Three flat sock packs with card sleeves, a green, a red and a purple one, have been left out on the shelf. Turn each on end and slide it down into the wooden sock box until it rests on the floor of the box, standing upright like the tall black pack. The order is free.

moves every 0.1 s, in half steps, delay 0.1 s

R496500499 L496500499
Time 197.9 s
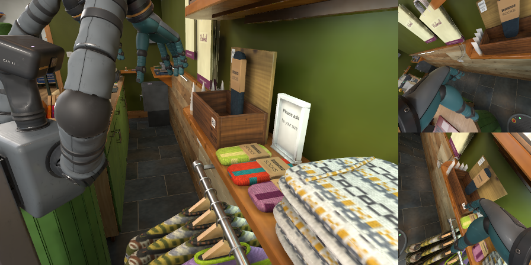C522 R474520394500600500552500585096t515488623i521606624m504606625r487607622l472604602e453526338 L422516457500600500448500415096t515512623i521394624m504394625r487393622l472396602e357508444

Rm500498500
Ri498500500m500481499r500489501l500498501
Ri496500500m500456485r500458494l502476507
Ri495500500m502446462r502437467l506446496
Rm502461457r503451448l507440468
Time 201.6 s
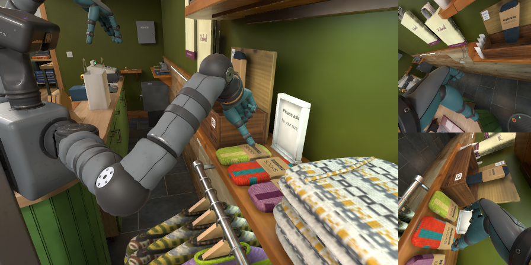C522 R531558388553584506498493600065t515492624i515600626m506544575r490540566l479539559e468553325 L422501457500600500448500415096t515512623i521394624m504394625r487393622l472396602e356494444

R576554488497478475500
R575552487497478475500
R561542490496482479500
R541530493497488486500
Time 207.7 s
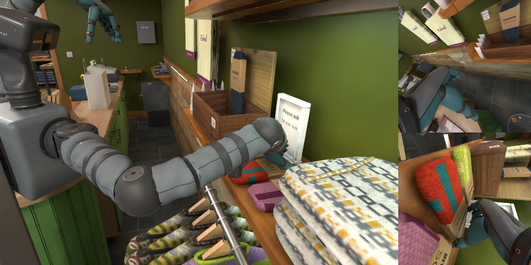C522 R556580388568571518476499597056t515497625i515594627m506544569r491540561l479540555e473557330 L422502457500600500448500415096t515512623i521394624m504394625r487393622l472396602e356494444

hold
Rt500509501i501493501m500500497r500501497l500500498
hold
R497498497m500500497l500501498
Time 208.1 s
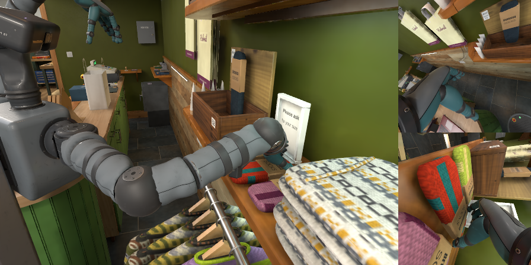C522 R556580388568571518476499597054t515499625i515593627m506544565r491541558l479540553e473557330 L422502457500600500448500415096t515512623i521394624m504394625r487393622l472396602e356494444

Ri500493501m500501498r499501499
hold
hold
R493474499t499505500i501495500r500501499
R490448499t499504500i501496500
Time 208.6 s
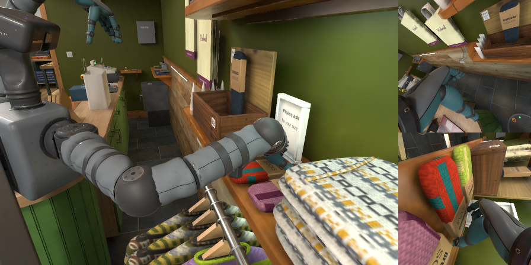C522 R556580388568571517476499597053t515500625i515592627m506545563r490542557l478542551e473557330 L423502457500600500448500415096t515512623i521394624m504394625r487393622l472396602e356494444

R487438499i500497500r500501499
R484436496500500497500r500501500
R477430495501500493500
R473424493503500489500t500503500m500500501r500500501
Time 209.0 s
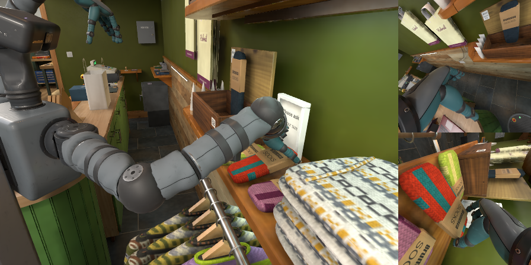C522 R554568387569570517476500597052t514501625i515592627m506545563r490543556l478542551e474556331 L423502457500600500448500415096t515512623i521394624m504394625r487393622l472396602e356494444

R470422490503502486500l500500501
R469422492504502484500m500500501
R469424495506500486500m500500501
R469422497504500487500r500500501e514502514
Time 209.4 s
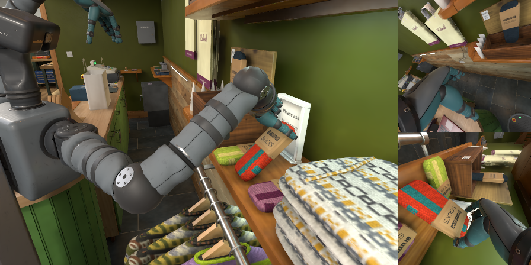C522 R548551386576562518477500597052t514501625i515592627m506545564r490542557l478542552e473556329 L422501457500600500448500415096t515512623i521394624m504394625r487393622l472396602e356494444

R470418507501500487500
R470412516501500487500
R468410521503500489500
R466410526504500487500m500500501
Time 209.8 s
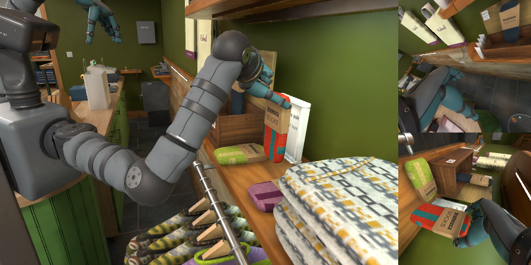C522 R543533387582554520477500597052t514501625i515591627m506545565r490542558l478542552e478555335 L423502457500600500448500415096t515512623i521394624m504394625r487393622l472396602e356494444

R469418531504500487500
R469426540503502489500
R469446557501502493500
R469468574
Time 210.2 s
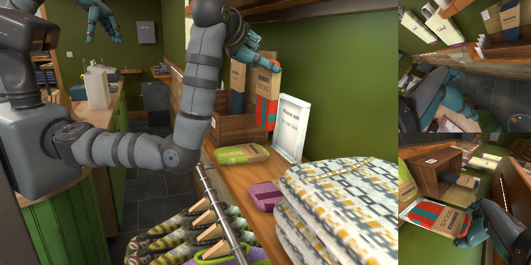C522 R537514394586547521477499597053t515501625i515591627m506545565r490542558l478542552e489551355 L423502457500600500448500415096t515512623i521394624m504394625r487393622l472396602e356494444

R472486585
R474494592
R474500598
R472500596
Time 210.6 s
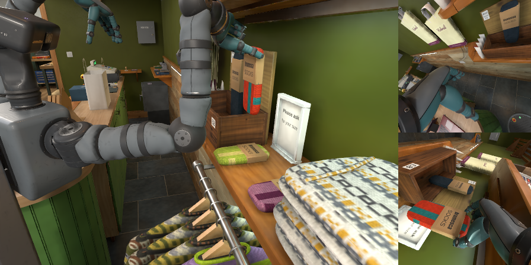C522 R531510413586546520477500597053t515501625i515591627m506545565r490542558l478542552e491547367 L422502457500600500448500415096t515512623i521394624m504394625r487393622l472396602e356494444

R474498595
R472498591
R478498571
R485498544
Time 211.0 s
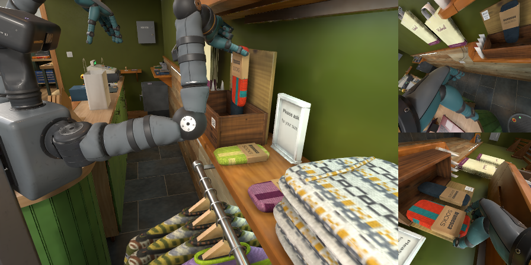C522 R526511434586546520477500597053t515501625i515591627m506545565r490542558l478542552e492546379 L423502457500600500448500415096t515512623i521394624m504394625r487393622l472396602e356494444

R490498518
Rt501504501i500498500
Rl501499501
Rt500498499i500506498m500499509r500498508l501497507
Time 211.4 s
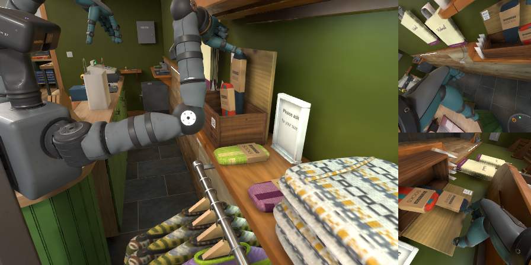C522 R525510440587546521477499597048t515504625i515589627m506545565r490542558l478542552e491545383 L422502457500600500448500415096t515512623i521394624m504394625r487393622l472396602e356494444

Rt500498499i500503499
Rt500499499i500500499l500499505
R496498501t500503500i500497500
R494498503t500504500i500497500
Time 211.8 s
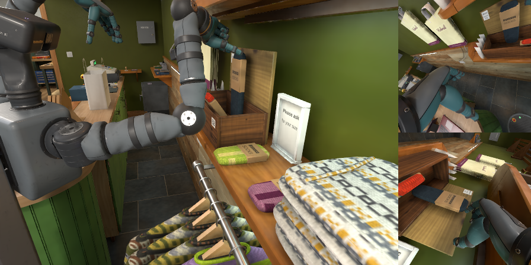C522 R525510440587546521477499597050t515503625i515592626m506544574r490540565l479539559e491545383 L423502457500600500448500415096t515512623i521394624m504394625r487393622l472396602e356494444

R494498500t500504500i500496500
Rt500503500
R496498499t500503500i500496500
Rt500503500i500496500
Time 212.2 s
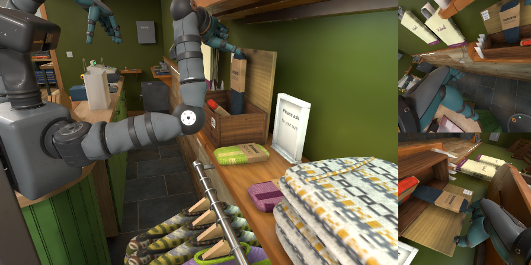C522 R525510441587546521477499597043t515507625i515587626m506544574r490540566l479539560e491545384 L422502457500600500448500415096t515512623i521394624m504394625r487393622l472396602e356494444

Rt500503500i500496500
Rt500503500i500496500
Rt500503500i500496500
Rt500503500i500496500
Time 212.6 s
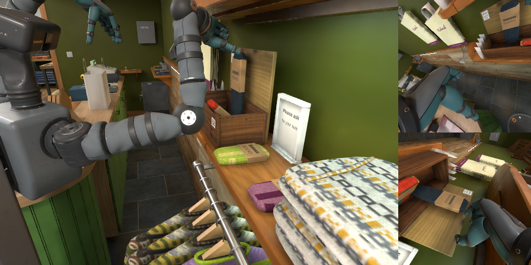C522 R525510441587546521477499597037t515511625i515582626m506544574r490540566l479539560e491545384 L423502457500600500448500415096t515512623i521394624m504394625r487393622l472396602e356494444

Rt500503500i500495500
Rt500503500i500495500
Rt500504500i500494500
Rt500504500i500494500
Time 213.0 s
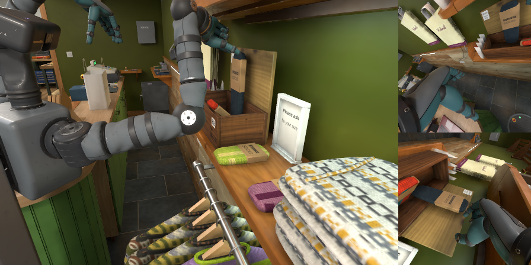C522 R525510441587546521477499597031t515514625i515576626m506544574r490540566l479539560e491545384 L423502457500600500448500415096t515512623i521394624m504394625r487393622l472396602e356494444

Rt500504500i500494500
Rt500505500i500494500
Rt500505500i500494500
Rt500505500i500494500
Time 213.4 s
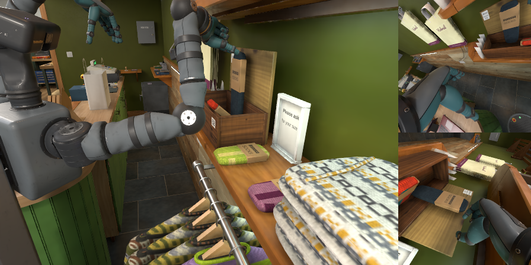C522 R525510441587546521477499597022t515519625i515569626m506544574r490540566l479539560e491545384 L423502457500600500448500415096t515512623i521394624m504394625r487393622l472396602e356494444

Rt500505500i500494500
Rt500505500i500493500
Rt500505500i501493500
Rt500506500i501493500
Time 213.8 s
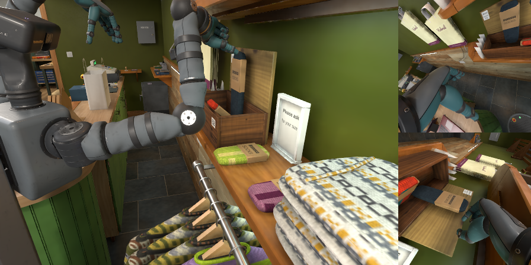C522 R525510441587546521477499597012t515525625i515561626m506544574r490540566l479539560e491545384 L423502457500600500448500415096t515512623i521394624m504394625r487393622l472396602e356494444

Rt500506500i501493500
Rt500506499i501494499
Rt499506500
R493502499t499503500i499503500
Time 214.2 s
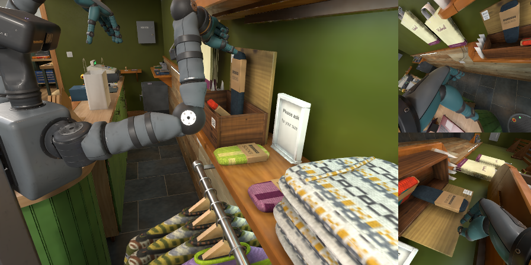C522 R525510441587546521477499597001t515532625i517553626m506544574r490540566l479539560e491545384 L423502457500600500448500415096t515512623i521394624m504394625r487393622l472396602e356494444

R476528499t500495500i498513500
R456556496t500488500i498518500
R449568495t500484500i499519500
R446572495499502499500t500483500i499519500
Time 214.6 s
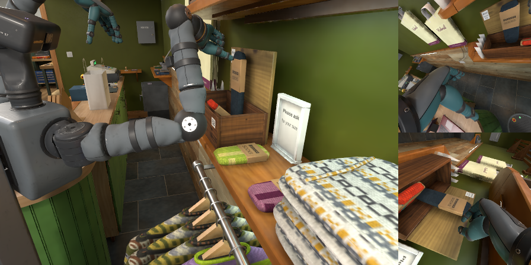C522 R520517441587545521477499597008t515530625i515562625m506544574r490540566l479539560e492550380 L423502457500600500448500415096t515512623i521394624m504394625r487393622l472396602e356494444

R446572495t500483500i500518500
R446570498500500500500t500482500i500517500
R446572498500500500500t500482500i500517500
R448570496t500482499i500516499
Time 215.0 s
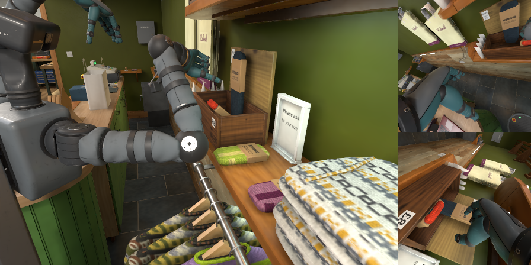C522 R509533440587544520478500598042t515508625i515587626m506544574r490540566l479539560e493558371 L422501457500600500448500415096t515512623i521394624m504394625r487393622l472396602e356494444

R459554496500500500500t500486498i500513498
R472534497
R484516499
hold
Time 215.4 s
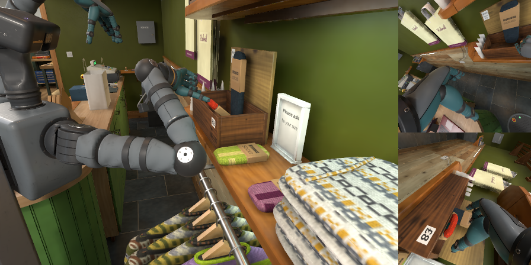C522 R501545439588544520478500598071t515489623i515605624m506544574r490540566l479539560e491561363 L422501457500600500448500415096t515512623i521394624m504394625r487393622l472396602e356494444

hold
hold
hold
R496500499
R503504500
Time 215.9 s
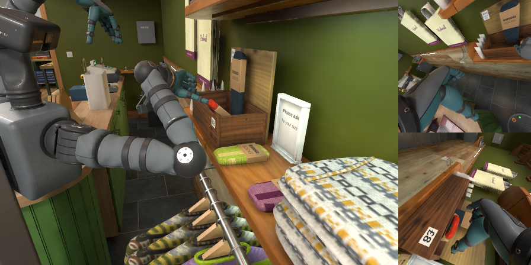C522 R500546439588544520478500598072t515488623i515606624m506544574r490540566l479539560e491562363 L423502457500600500448500415096t515512623i521394624m504394625r487393622l472396602e356494444

R518516504
R528524505
R531524505
R527520507
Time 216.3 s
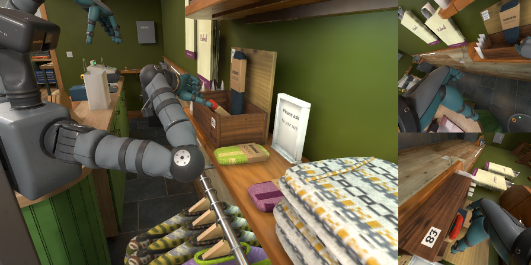C522 R504549440588544520478500598072t515488623i515606624m506544574r490540566l479539560e490562358 L422502457500600500448500415096t515512623i521394624m504394625r487393622l472396602e356494444

R523514505
R514508503
hold
R497500500
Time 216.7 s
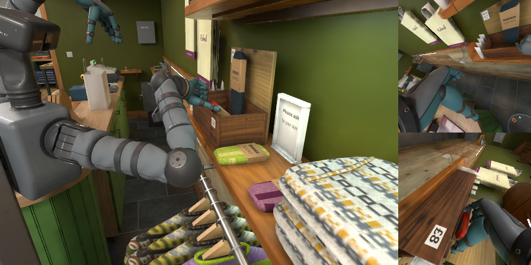C522 R510553441588544520478500598072t515488623i515606624m506544574r490540566l479539560e489561354 L423502457500600500448500415096t515512623i521394624m504394625r487393622l472396602e356494444

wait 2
Rt500510501i500496501
hold
Rt500503501i500495501
Rt500503501i500493502
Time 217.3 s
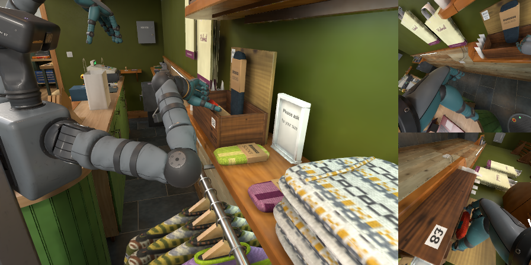C522 R510553441588544520478500598064t515495624i515603624m506544574r490540566l479539560e489561353 L423502457500600500448500415096t515512623i521394624m504394625r487393622l472396602e356494444

Rt500508502i500489503m500500497r500500498l500501498
Rt501515502i501487503r500500497l501500497
Rm500500497r500500497l501501497
Ri500489502m500500497r500500497l501501497
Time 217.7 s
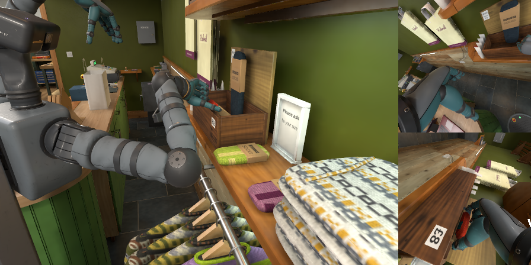C522 R510553441588544520478500598061t515495624i515599626m506544572r490541564l479539558e489561353 L422502457500600500448500415096t515512623i521394624m504394625r487393622l472396602e356494444

Rt500511502m500500497r500500497
Rm500500497r500500497l500500498
hold
R500490500t500508501i500493501m500500497r500501497l500500498
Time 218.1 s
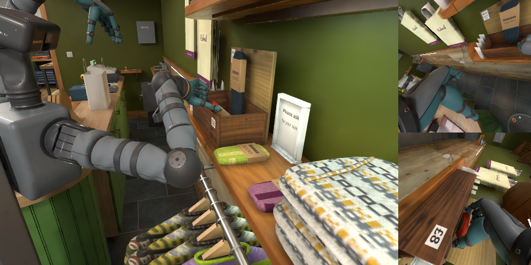C522 R510553441588544520478500598057t515498625i515596626m506544568r490541560l479540555e489561353 L423502457500600500448500415096t515512623i521394624m504394625r487393622l472396602e356494444

R508472500t500506501i500495501m500500497l500501498
R520460500t500505501i500496501m500500497l500501498
R530456498500498497500i500497501m500500497r499501498
R537456500t499503501m500501498l500501499
